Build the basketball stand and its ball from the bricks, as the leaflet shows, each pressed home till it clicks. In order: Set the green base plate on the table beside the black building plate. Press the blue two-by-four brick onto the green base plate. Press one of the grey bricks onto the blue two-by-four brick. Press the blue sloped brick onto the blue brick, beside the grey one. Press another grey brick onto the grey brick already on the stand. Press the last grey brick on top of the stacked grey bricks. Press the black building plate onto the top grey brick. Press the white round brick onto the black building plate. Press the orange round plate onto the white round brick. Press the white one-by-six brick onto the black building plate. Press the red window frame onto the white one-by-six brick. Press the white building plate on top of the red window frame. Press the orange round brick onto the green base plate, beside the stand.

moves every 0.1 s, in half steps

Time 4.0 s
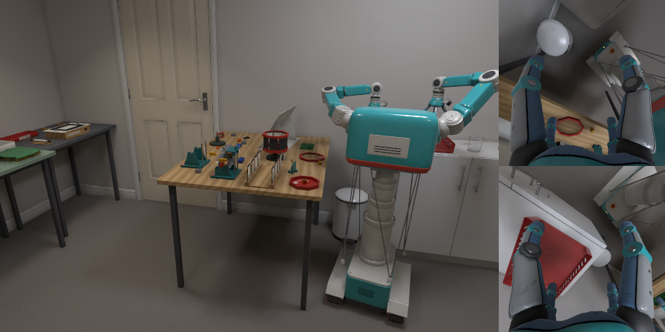C520 R782608756500600500411500546126t500427623i572500623m500572623r428500623e810547692 L699620785500600500589500454126t500573623i573500623m500427623r427500623e628578800

B498450428
B501448441
B504447454
B506445477
B506443504
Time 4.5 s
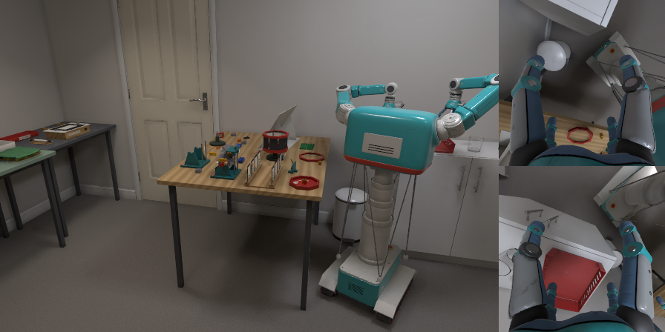C520 R794608738500600501422499562126t500427623i572500623m500572623r428500623e807547666 L719620782499600500578500438126t500573623i573500623m500427623r427500623e654578812

R492496503 L493498501 B505442508
R493494498 L494494495
hold
hold
hold
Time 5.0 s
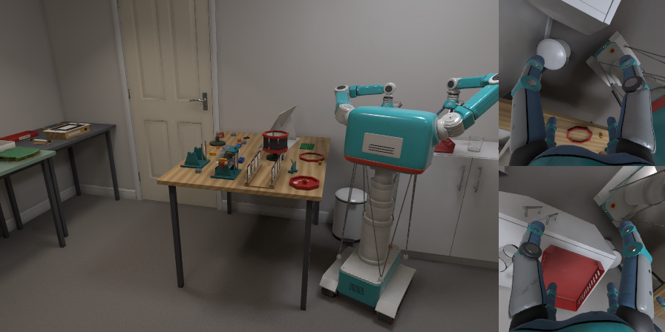C520 R793608740500600501420500561126t500427623i572500623m500572623r428500623e808547669 L717620783500600500579500439126t500573623i573500623m500427623r427500623e651578811

hold
hold
hold
hold
hold
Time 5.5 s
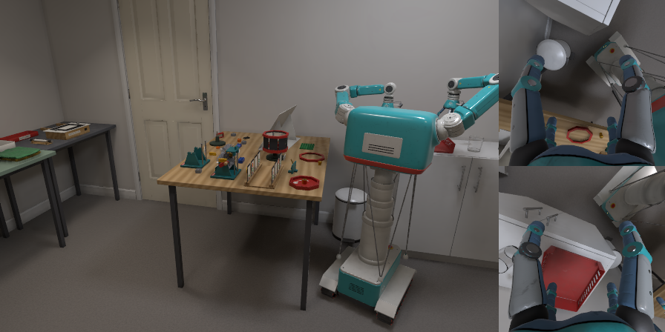C520 R793608739500600501421500561126t500427623i572500623m500572623r428500623e808547668 L717620783500600500579500439126t500573623i573500623m500427623r427500623e652578812

hold
Li501500500r499500500 B500500500
Li506500497r494500497
Li512500494r488500494
R492496503500498500500 L491496502500498500500i515500492r485500492
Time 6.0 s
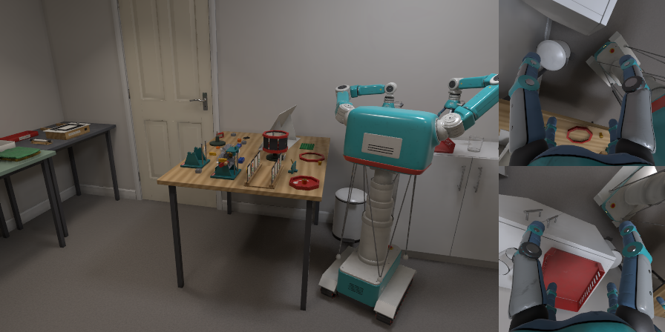C520 R793608738500600501421500562126t500427623i572500623m500572623r428500623e807547667 L717620782500600500579500438126t500573623i580500620m500427623r420500620e653578812

R496498511 L492500506i515500491r485500491
R499498498 L498496497i511500492r489500492
L502494493
R501496494 L503498498
R503498498 L503500500i504500497
